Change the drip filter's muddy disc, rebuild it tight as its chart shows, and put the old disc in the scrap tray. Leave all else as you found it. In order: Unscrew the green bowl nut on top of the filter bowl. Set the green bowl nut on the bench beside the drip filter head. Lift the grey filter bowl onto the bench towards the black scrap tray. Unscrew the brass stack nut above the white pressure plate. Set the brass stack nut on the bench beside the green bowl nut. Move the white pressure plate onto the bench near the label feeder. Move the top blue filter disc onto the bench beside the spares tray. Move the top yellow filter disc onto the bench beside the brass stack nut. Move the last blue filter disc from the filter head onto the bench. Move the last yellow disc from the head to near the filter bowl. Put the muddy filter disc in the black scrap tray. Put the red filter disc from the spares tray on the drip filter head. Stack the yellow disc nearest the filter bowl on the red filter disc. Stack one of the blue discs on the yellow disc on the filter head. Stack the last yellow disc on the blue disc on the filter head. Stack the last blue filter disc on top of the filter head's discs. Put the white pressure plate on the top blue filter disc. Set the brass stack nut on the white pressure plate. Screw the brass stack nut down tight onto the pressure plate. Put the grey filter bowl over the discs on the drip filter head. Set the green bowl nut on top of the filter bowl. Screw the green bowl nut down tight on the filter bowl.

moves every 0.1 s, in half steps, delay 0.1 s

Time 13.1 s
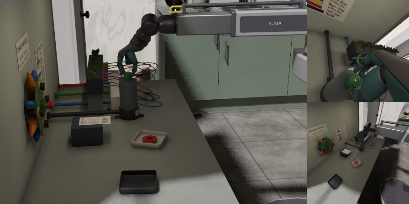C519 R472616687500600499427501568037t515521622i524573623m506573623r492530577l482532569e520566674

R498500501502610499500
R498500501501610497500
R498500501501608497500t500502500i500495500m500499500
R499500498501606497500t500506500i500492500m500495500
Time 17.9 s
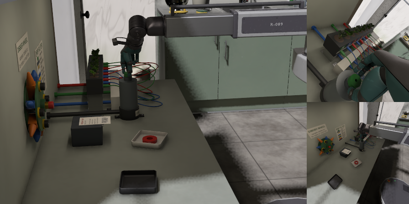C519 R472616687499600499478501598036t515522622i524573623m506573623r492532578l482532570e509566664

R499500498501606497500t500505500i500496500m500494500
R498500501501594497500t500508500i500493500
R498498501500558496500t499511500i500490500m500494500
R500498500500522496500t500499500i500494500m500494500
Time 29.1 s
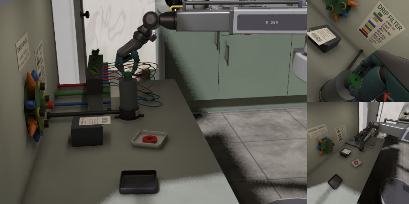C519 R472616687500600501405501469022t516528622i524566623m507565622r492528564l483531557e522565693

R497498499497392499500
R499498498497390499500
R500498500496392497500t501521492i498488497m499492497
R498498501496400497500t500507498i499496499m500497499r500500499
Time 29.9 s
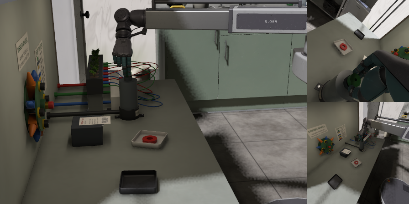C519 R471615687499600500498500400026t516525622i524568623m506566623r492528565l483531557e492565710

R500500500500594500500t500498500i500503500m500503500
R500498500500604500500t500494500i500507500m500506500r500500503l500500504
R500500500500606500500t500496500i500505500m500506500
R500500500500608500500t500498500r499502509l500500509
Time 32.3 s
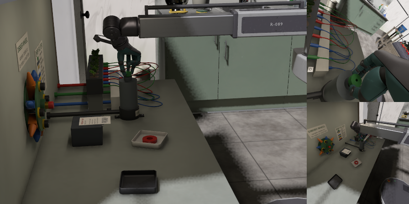C519 R472615687500600500551500586023t515528621i524565623m507567622r492530575l483531566e485565663

R503496501t502518495i499489498m500493498r500499496l501499496
Rt502519494m500492498r500499496l500499496
Rt502522492i498487497m500491497r500499496l500499496
Rt502525490i497486496m499490496r500499496
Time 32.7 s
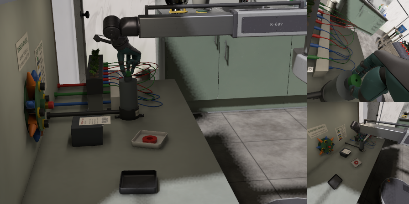C519 R472615687500600500551500586023t515528622i525564623m506567622r492529570l484530561e486565663

Rt503526490m499489496r500499496l500500498
R502498499500490500500r500500496l500501499
R502498499500468500500m500490496l500501499
R503498501500440500500
R501498502500414500500t501525490i498485496r500500497
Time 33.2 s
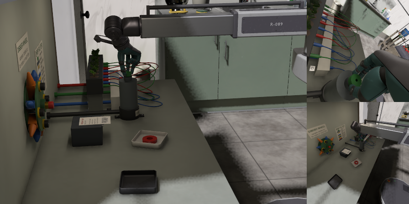C519 R472615687500600500542500591022t516528622i524565623m505566622r492528566l483531557e488565662

R501498502500398500500
R501498502500392500500
R501498502501390502500
R501498502499390503500
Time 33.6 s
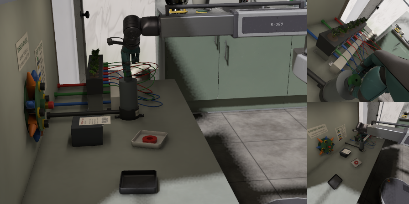C519 R472615687501600500473501596022t516528622i524564623m506566622r492528565l483531557e507565663

R501498502499392503500
R501498502499392503500
R501498502499392503500t499525490
R501496502499392503500
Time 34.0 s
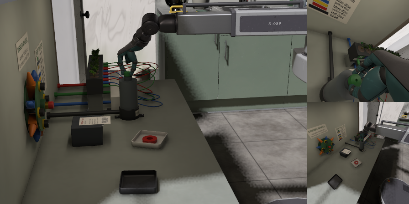C519 R472615687501600500412501547022t516528622i524565623m506566622r492528564l483531557e522565677

R499496503498392501500
R499498503498392501500
R499496503498392501500
R497496504498392501500
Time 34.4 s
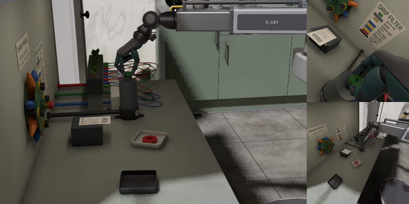C519 R472615686501600501405501469022t514528622i524564623m506567622r492528564l483531557e521565695

R497496504498390501500
R498496501497390499500
R496496502497396499500t500513496i499493498m500495498r500500499
R496496502497406499500t501500500i500501500m500499500r500500501
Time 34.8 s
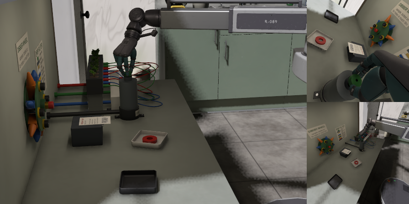C519 R472615687500600501457501410022t514528622i524564623m506567622r492528564l483531557e505565708

R498496501497438499500t500499500m500501500r499500500
R497496499499490498500r500500499
R498498501500540500500t498500500i499500500m500501500r500500499
R498500501500580500500t499500500i500501500m500502500
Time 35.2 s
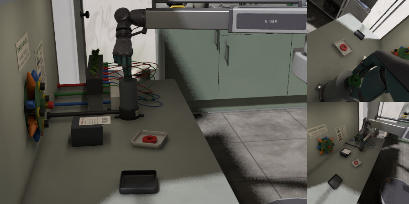C519 R472615687500600500498500400026t516526622i524566623m506568622r492528565l483531557e493565710

R500500500500600500500t499496499i500505500m500505500r500500501
R500500500500604500500t500495499i500507499m500507500r500500504l500500502
R500500500500606500500t501496500m500505501r499502509l500500509
R498500501501606502500i500503500m500501501l500500506
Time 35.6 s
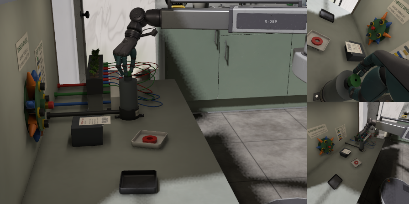C519 R472615687501600500436501424033t514523621i524571623m506573622r492528566l483531557e511565705

R500500500503606501500t501500500r499501504l500500507
R500500500503606501500t500501500r500501503
R499500498503606501500r500501503
R499500498503606501500r500501503l500501503
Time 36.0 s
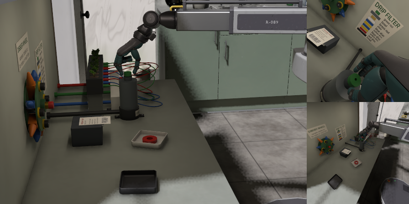C519 R472615687501600499400501502037t515521622i524574623m506574623r491530575l483531566e524565686

R497500499503606501500r500501502
R498500501503606501500l500501503
R498502501504608498500r500500501
R498502501504608498500l500501502
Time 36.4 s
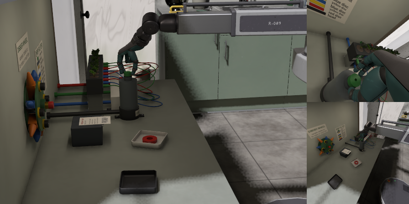C519 R472615687500600498432501573037t515522622i524574623m506574623r491531578l483532568e517565669

R498500501504606498500t500503500i500495500m500496500l500501502
R498500501503602496500t500506500i500492500m500492500
R500500500501578497500t500509500i500491500m500490500
R500500500501538497500t500501500i500493500m500494500l500500501
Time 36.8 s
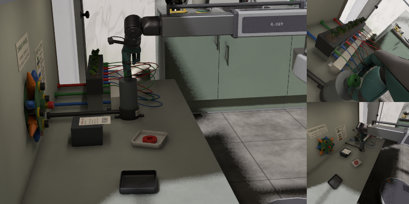C519 R472615687499600499493501600031t515524622i524570623m506570623r491531579l482532570e503565662

Rt501500500i499497500m500499500
Rt502510497i499494499m500494497r500500497l500500499
Rt503522492i498490497m500489495r500499496l501499497
R498500501502488499500t502520494m500490496l501499496
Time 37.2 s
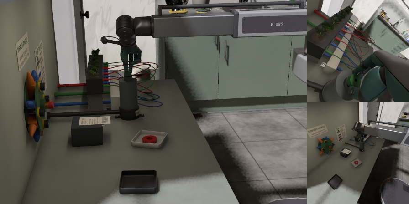C519 R472615687500600500510500600025t515525622i524565623m506566623r491531578l482532570e498565661

R498498501500468500500t502520493i498489497m500489496r500499496l502499496
R498498501500440500500r500499496l502499496
R498498501500412500500r500499496l501500496
R498498501498396501500t502522493i498489498m499489496r500499496l501499496
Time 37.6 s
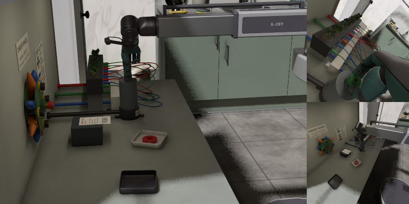C519 R472615687500600500485500599023t515527622i524565623m507565623r492530574l484531565e504565662

R500498500498392501500t502524491i498487497m499487495r500499496l501499496
R500498500499392503500t502527489i498486496m499486494r500499496l500500497
R500500500499392503500i498485496r500499496
R500500500498392501500r500499496l500501499
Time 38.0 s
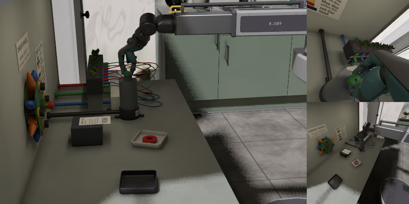C519 R472615687501600500414501551022t516528622i524565623m506565623r492529569l484530559e523565678

R498498501498390501500t501526490r500500496l500501498
R498498501498390501500
R500498500498390501500
R500498500497396499500t500514496i499493499m500492498r500500499
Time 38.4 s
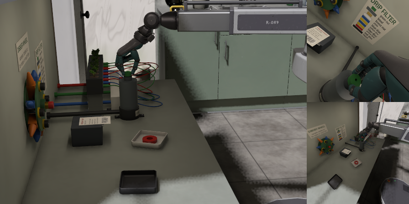C519 R472615687500600502404501472022t516528622i525565623m506565623r492528566l483531557e520565696

R498498501497404499500t501500500i500499500m500499500r500500501l500500501
R498498501496428500500t500499500i500501500m500501500
R498498501497466499500
Rt499500500i500501500m500501500
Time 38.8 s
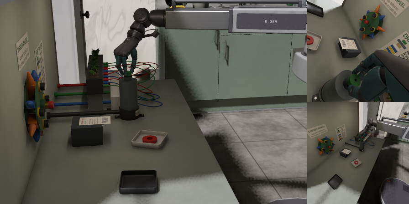C519 R471615687499600501435500424025t517526622i525566623m506566623r492528567l483531557e511565705

R500500500499498498500i500501500m500501500
Rt499496499i500505499m500505499r500500501l500500501
Rt498494500i499508499m500506500r500500504l500500502
Rt498496500i499506499m500505500r500500505l500500505
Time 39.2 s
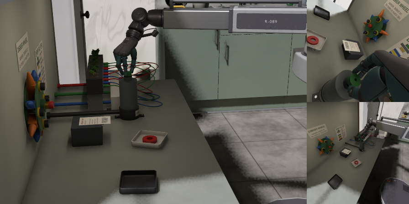C519 R472615687500600501438500421031t516524622i525569623m506570623r492529567l483531558e510565706

R499500498t499499500i499503500r499502508l500500509
R498502496r499503507l499501509
Rt500501500i500499500r500501503l500500506
Rr500501502l500500504
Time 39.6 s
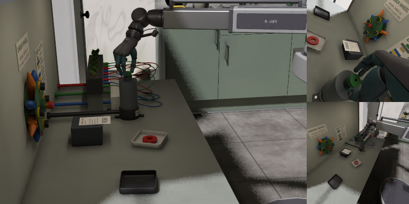C519 R471615686500600500438500421037t515521622i524574623m506573623r491531576l482531567e510565706

Rl500501502
Rr500501501l500501502
R500500500500504500500
R500500500500516500500l500501502
R498500501500534500500
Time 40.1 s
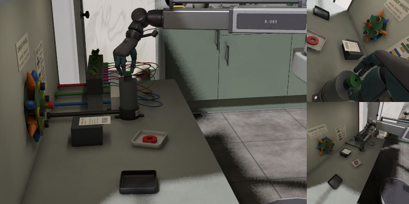C519 R471615686500600500436500423036t515521622i524573623m506573623r491532578l482532569e511565705

R498502501500566500500
R500502500500592500500l500500501
R502500499500602500500
R500498500500606500500
